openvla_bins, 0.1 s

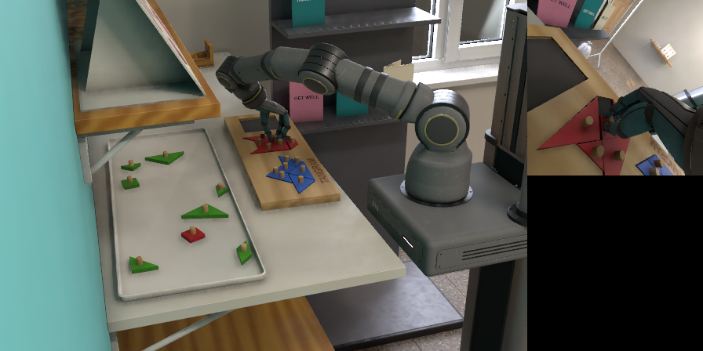R 28 -103 1786, 3 90 44, 96 -15 23, 6, tips 12 30 105, 20 48 105, 5 49 105. Base. Camera 736, -3 -90 -44

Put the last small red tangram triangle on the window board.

128 128 128 128 128 128 15 128 127 128 128 129 128 128 129 128 128 128 128
